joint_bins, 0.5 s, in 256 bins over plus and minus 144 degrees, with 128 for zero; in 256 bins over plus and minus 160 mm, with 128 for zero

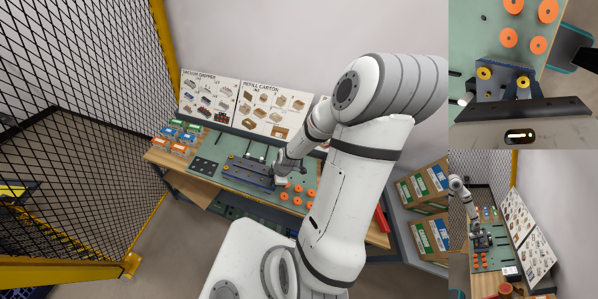R joints -19 29 136 -1 15 -94, 398 116 882, 0 0 -100, -92 -40 0, 25. Torso joints 549. Base. Camera -10 184 1574, 55 28 -79, 46 -89 0

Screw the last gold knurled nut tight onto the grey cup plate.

128 128 128 128 128 178 3 128 128 128 128
